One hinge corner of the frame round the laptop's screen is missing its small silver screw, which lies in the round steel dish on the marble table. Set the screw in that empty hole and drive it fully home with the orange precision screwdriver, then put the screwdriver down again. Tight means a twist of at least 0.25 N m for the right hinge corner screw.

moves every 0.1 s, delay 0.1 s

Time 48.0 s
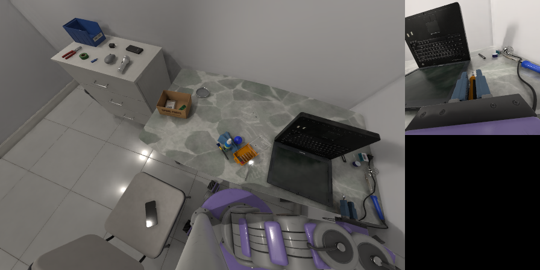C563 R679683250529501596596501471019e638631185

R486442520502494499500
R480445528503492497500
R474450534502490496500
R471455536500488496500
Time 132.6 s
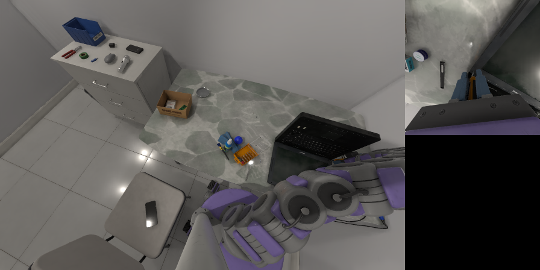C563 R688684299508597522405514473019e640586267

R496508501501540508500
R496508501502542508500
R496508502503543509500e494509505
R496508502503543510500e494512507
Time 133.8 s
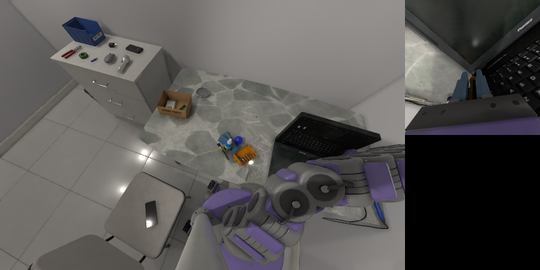C563 R685684299507598520437489576019e635588269

R502501498496462492500
R502500498496460492500
R503500499496458492500
R503500499497458492500
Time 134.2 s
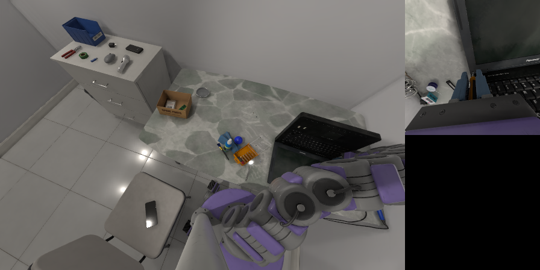C563 R686684299507598519404502529019e637586269

R503500499497460491500
R503500500499462490500
R502500500500467491500
R500501500501480494500
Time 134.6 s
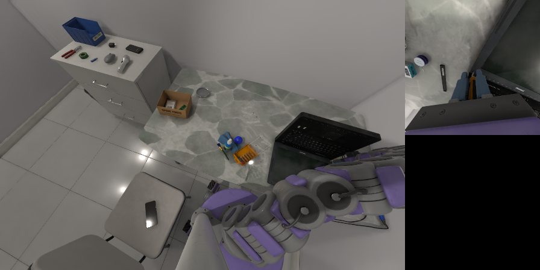C563 R688684298508597521405515471019e639586267

hold
R499500500
hold
R500501500
R500504500
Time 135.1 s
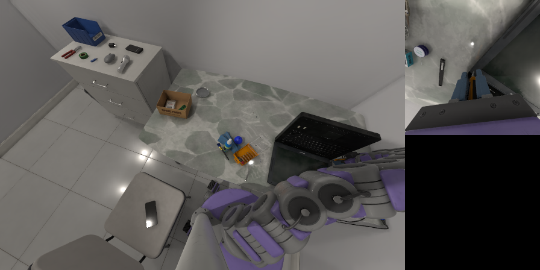C563 R688684298510597523410518461019e639585265

R500507501500502501500
R499508501499514504500
R498508502498528508500
R497508502499537509500
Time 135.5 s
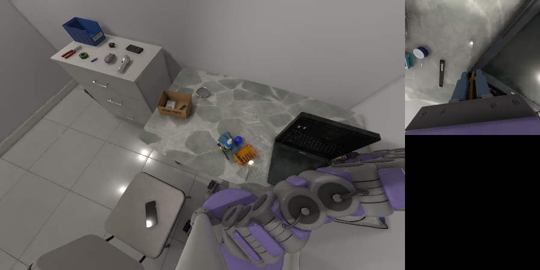C563 R688684299508597523407516468019e640586267

R496508502501541509500
R496508502502543508500
R496508502502543509500e494510508
R496508503503543509500
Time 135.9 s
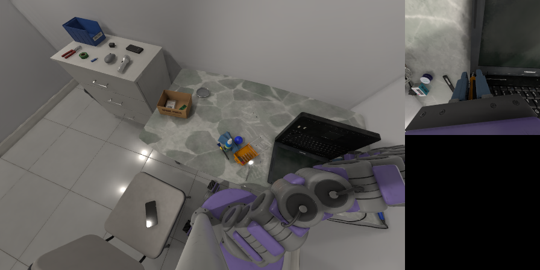C563 R687684299508598520403503523019e639586269

R497508503503542509500
R497508503504540509500
R498508503504535507500
R498504502503522504500
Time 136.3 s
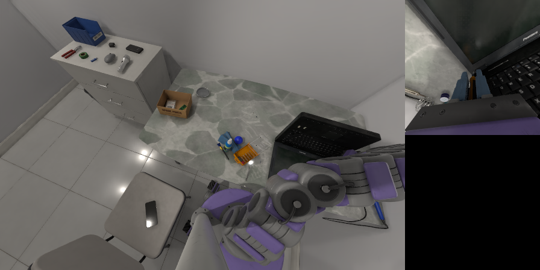C563 R686684299508598520433490573019e636588270

R499501500500507502500
R500501499498489499500
R501500498496474495500
R502501498496465493500
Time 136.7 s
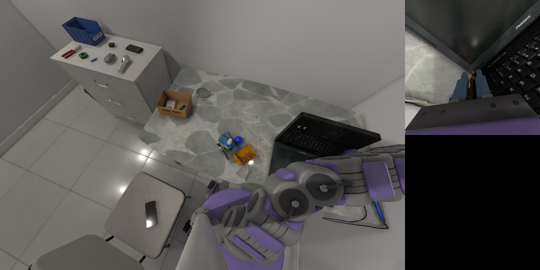C563 R685684299507598520441488580019e635588269

R502500498496461492500
R502500498496459492500
R503500498496459492500
R503500499497459492500
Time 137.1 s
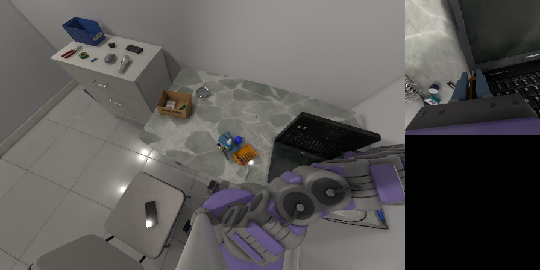C563 R686684299507598519407500536019e637586269

R503500499497460491500
R503500500498462490500
R502500500500467491500
R501500499501480494500
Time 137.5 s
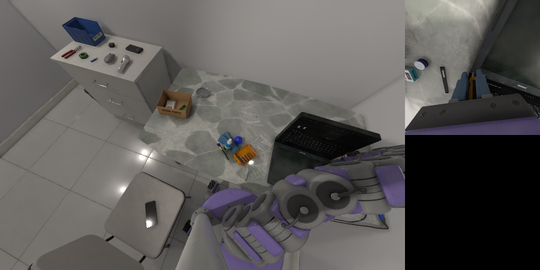C564 R687684298508598520403513477019e639585267

hold
hold
hold
hold
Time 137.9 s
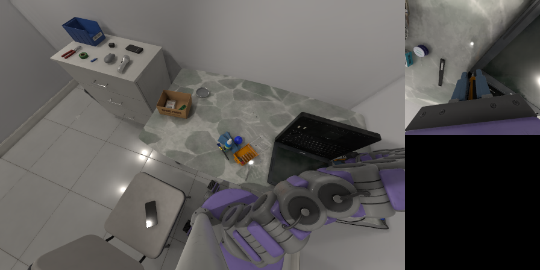C564 R688684298509597523410518461019e639585265

hold
R500504500
R500507501500503500500
R499507502499515504500
R498507502498528508500
R497508502499536509500
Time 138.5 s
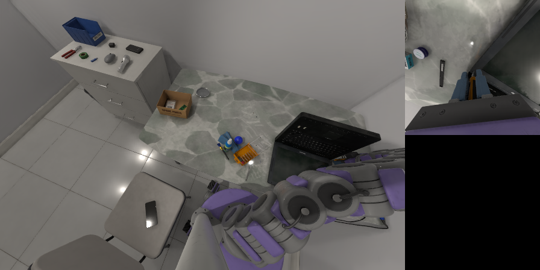C563 R688684299509597523406516468019e640586267

R496508501501540508500
R496508502502543509500
R496508502503543509500e493512508
R497508503503543509500e493512508
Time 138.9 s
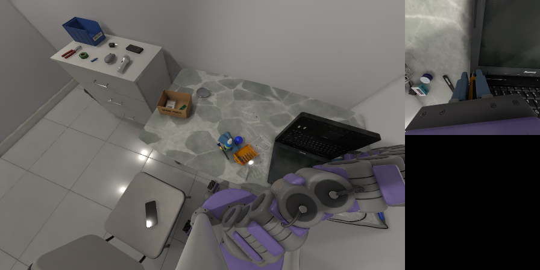C563 R687684299508598520403503523019e639586269

R497508504503542509500
R497508503504539509500
R497508503504535507500
R498508503502522505500
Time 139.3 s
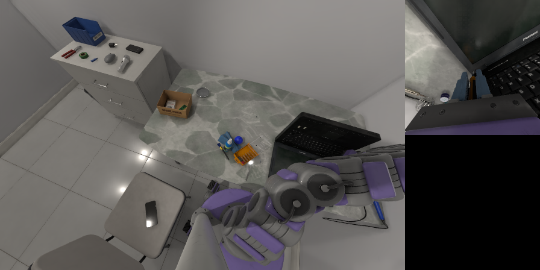C563 R686684299508598521433490573019e636588270

R499508502501509502500
hold
hold
R500504501
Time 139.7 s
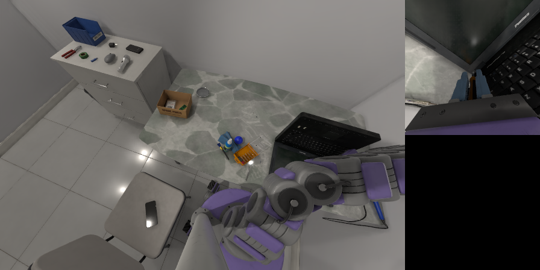C563 R686684300509597522448486584019e635589270

R500502500499499501500
R500501499497487499500
R501501498496474495500
R502501498496466493500
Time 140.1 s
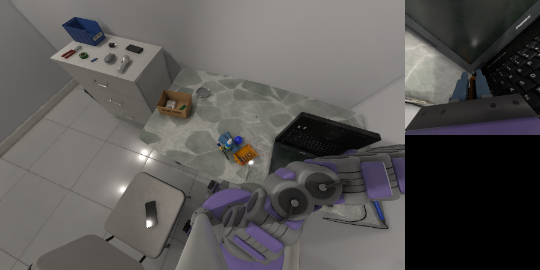C563 R685684299507598520441488580019e635588270

R502501498496462492500
R502501498496459492500
R503501499496458492500
R503501499497459491500
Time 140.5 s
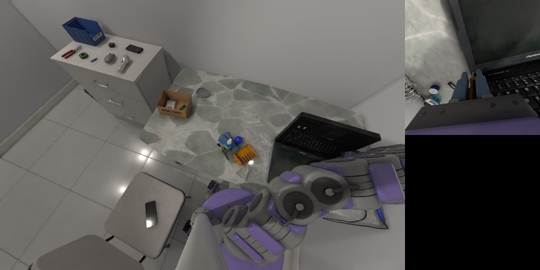C563 R686684299507598519407500536019e637587269

R503501500497460491500
R503501500498462491500
R502501500500466491500
R501501499501480494500
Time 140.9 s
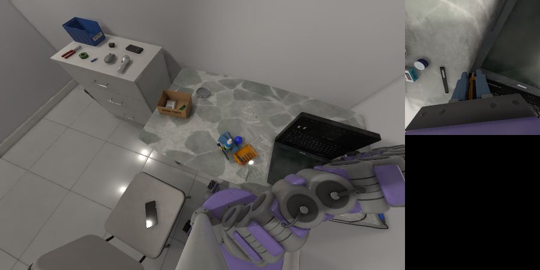C563 R688684298508598520403513478019e639586268

R500501499501493497500
R499501500500499499500
hold
hold
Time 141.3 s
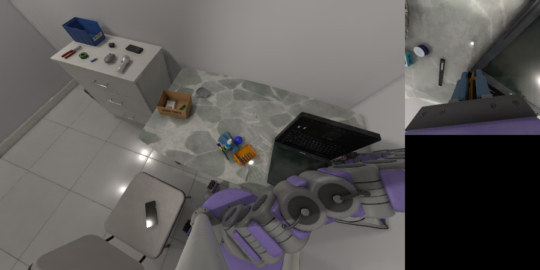C563 R688684298509597524410518461019e639585265

R500504501
R500507501499503501500
R499507502499515504500
R498507502498528507500
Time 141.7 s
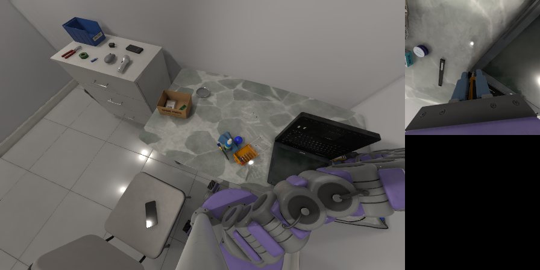C563 R688684299509597524409518461019e640586266

R497508502499536509500
R496508501501540509500
R496508501503543509500e493510505
R496508502503544509500e493510506
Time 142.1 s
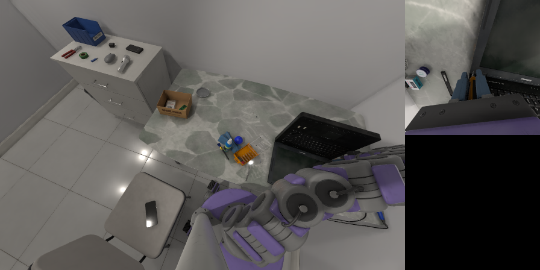C563 R687684299507598520400506507019e639587269

R496508503502543509500e494510508
R497508503502542509500
R497508503503540508500
R497507502504535507500
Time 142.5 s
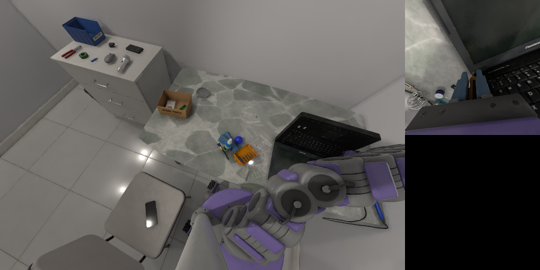C563 R686684299508598520423493563019e636588270

R498504501503522505500
R499501500501507502500
R500501499498489499500
R501500498496474496500
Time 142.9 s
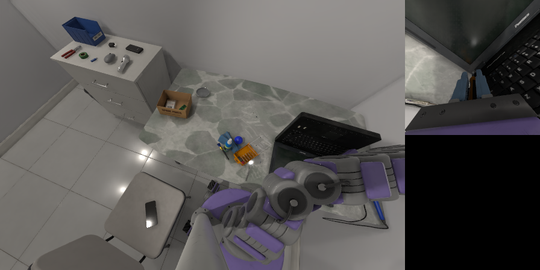C563 R685684300508597521447486583019e634588269

R502501498495465493500
R502501498496461492500
R502501498497460492500
R502501499497459491500
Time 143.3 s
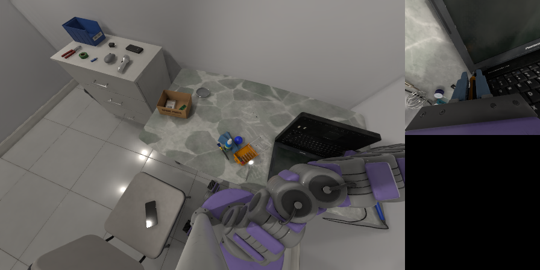C563 R686684299507598519413496550019e637587269

R503500499496458491500
R503500500496459492500
R503501500499462491500
R502501499501467491500
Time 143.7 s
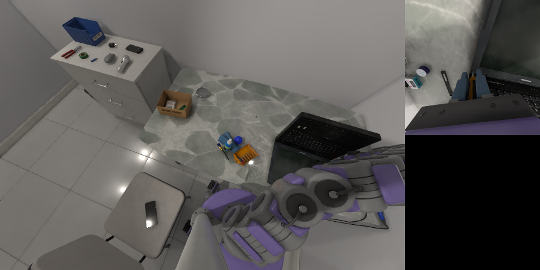C563 R687684298507598519401509491019e638586268

R501501499501480494500
hold
hold
hold
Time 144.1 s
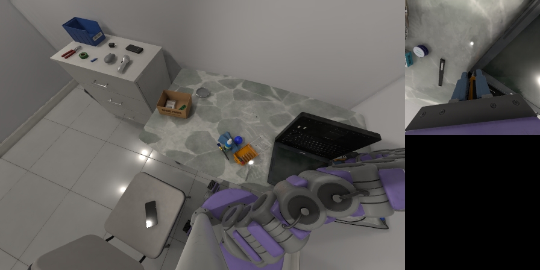C563 R688684298509597524410518461019e639586266

hold
R499504501
R499507501499503500500
R499507502499514504500
R498507502498528508500
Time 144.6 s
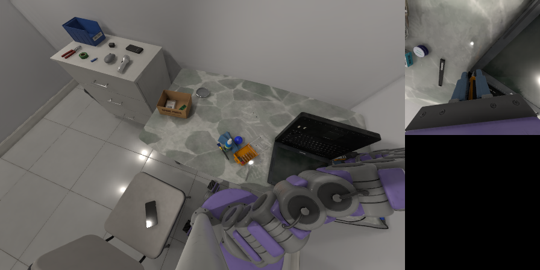C563 R688684299509597524409518462019e639586266

R497507502499537509500
R496508501501540508500
R496508501502542509500e494510507
R496508502503543510500
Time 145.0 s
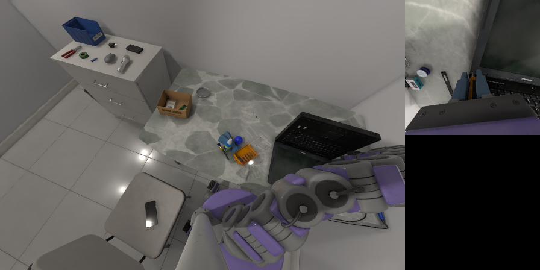C563 R687684299508598520401507508019e639586269

R496508503503543509500
R496508503503542509500
R497507503503540509500
R497507503504535508500
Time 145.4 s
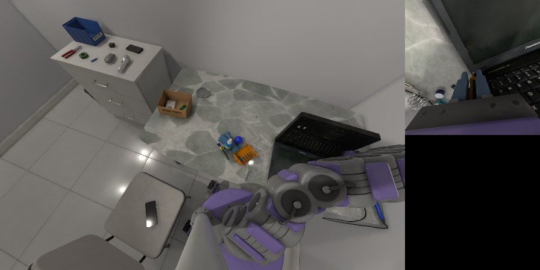C563 R686684299508598520423493563019e636588270

R498504502503522505500
R499501500500507502500
R500501499497488498500
R501500498496474495500
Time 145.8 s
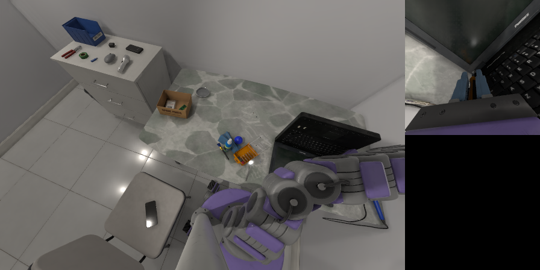C563 R685684300508597521447486584019e634589270

R501501498496466493500
R502501498496462492500
R502501498496459492500
R503500499496458492500
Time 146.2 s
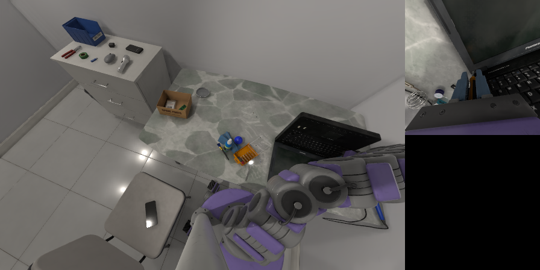C563 R686684299508598519414497550019e636587269

R503500499497459492500
R503500500497460491500
R503501500499462490500
R502501499500466491500
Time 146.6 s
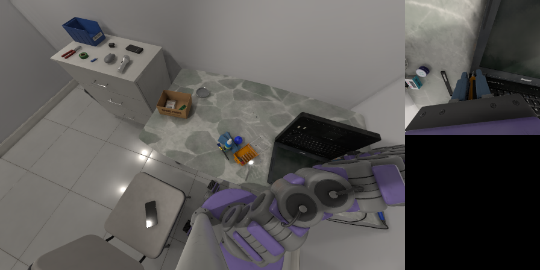C563 R687684299508598520401509491019e638586268

R501501499501480494500
hold
R499500500499499499500
hold
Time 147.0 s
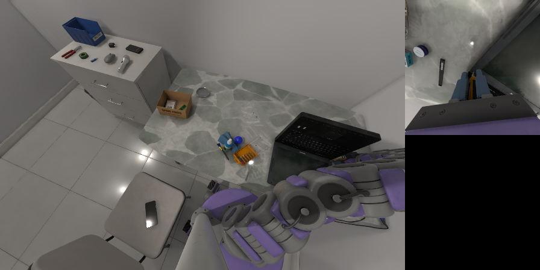C563 R688684298509597524410518461019e639586265

hold
R500504500
R500507501500503501500
R499507502499515504500
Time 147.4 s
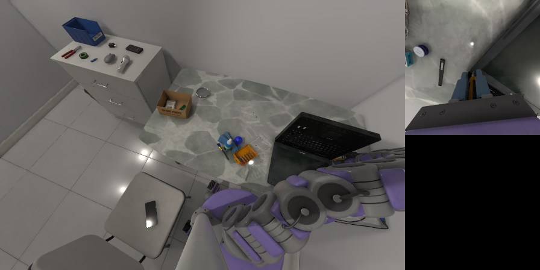C563 R688684299509597523410518460019e639586266

R498507502498528507500
R497507501499536509500
R496508501502540509500
R496508501503542509500e494511506
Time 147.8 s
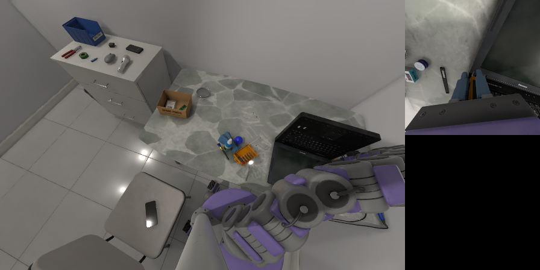C563 R688684299508598520401509493019e639586269

R496508502502543509500
R496507503502543509500
R497507503503542509500
R497508503504540509500
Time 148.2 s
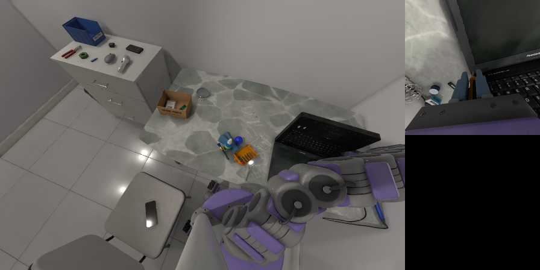C563 R686684299508598520414496551019e637588270

R497507503504535507500
R498504501503522504500
R499501500500507502500
R500501499498489499500
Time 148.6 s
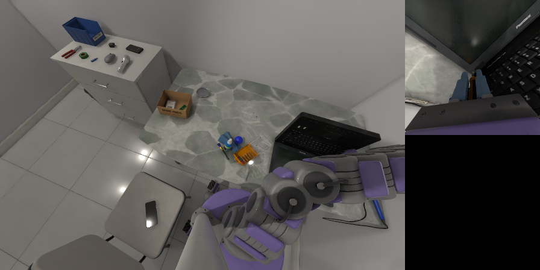C563 R685684300509597521447486583019e634589270

R501501498496474496500
R501501498495465493500
R502501498496461492500
R502501498497459492500
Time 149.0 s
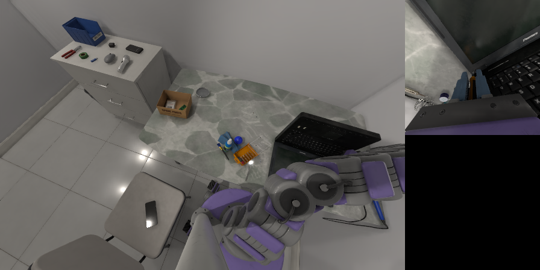C563 R686684299507598519422494562019e635588270

R503501499497458492500
R503500500496459492500
R503500500497460491500
R502501500499462490500
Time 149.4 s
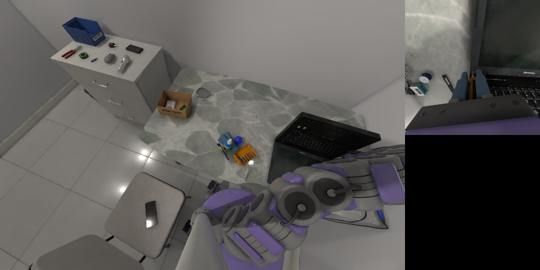C563 R687684299507598519400506506019e638587269

R502501499501467491500
R501501500501480494500
hold
hold
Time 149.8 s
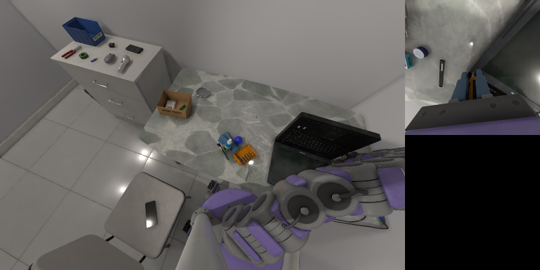C563 R688684298509597523409518462019e639586266

hold
hold
R500504501
R500507501499503500500
R499507502499514504500
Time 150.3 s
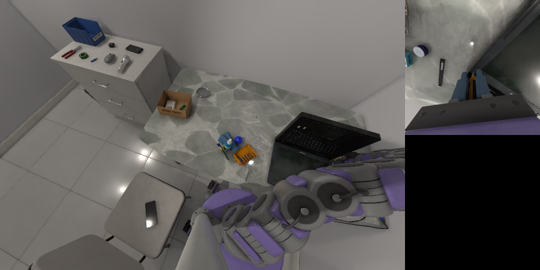C563 R688685299509597524410518461019e639586266

R498507502498528507500
R497507502499536509500
R496508501502540509500
R496508501503543508500e494510506
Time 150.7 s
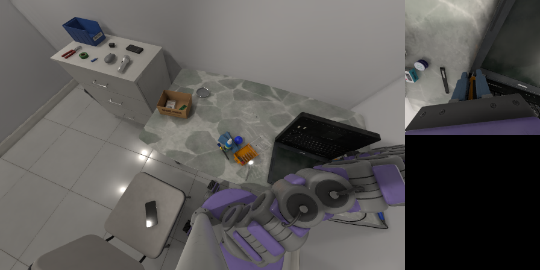C563 R688684299507598520401509492019e639587269

R496508502502543509500
R496507503502543509500
R497507503503542509500
R497508503504540508500
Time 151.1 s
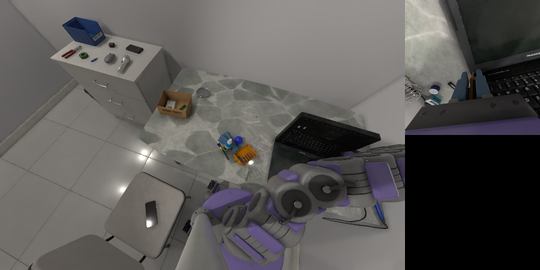C563 R686684299508598520414496551019e636588270

R497508502504535507500
R498508502503522505500
hold
hold
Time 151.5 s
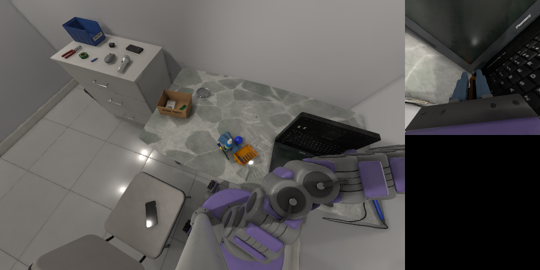C563 R686684300509597522447486583019e634589270

hold
R500504500
R500501500499499501500
R500501499497487498500
